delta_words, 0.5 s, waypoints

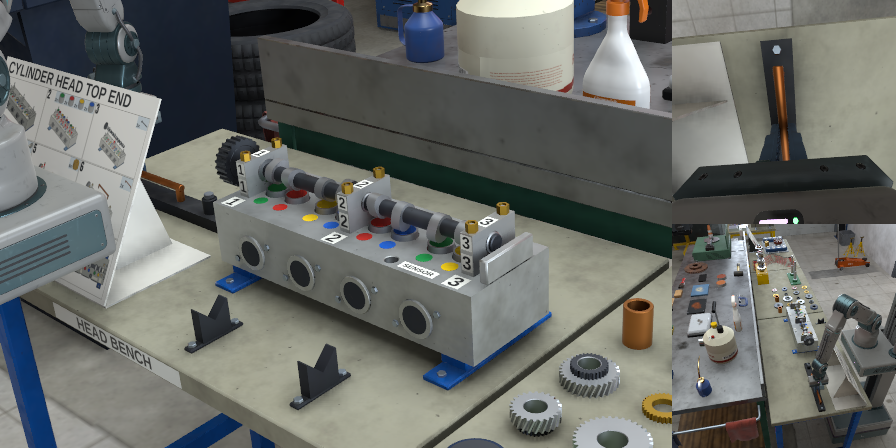R -408 663 1688, 0 100 0, 70 0 71, 11. Base. Camera 712, -4 43 90, 100 9 0

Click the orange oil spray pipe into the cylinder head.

R right 14 up 85 near 12 close 11 B500500500
